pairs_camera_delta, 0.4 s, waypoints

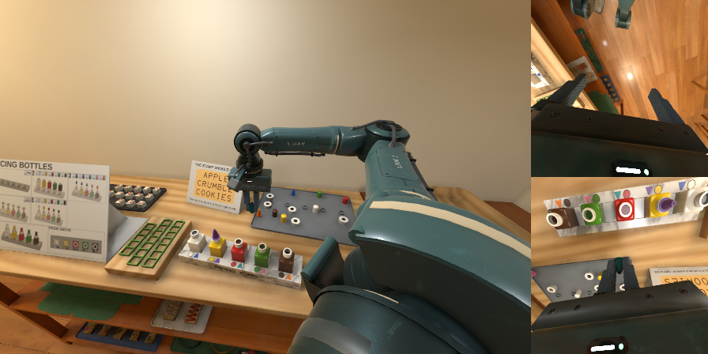R -40 88 528, 0 85 53, -99 -6 10, 13. L -318 210 114, 0 85 52, -67 39 -63, 110. Base. Head -48 31. Camera 519, 0 -85 -52

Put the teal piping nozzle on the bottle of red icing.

R: position x=-34 y=+51 z=-45 rotation rx=-0.5 ry=+0.4 rz=+0.3 grip=-13 | L: position x=+0 y=+0 z=+0 | base forward=+0 left=+0 turn_left=+0.0
